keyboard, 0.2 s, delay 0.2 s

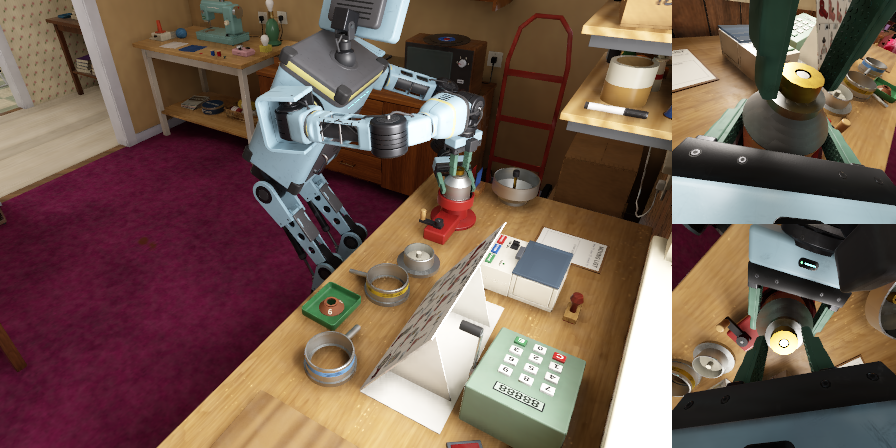R 364 739 1320, -1 100 -1, 84 1 55, 45. L 365 805 1310, 8 33 -94, -100 -1 -9, 85. Base. Camera 1687, -2 58 81, 100 3 0

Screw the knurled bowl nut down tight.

R> a1 q23 L> x15
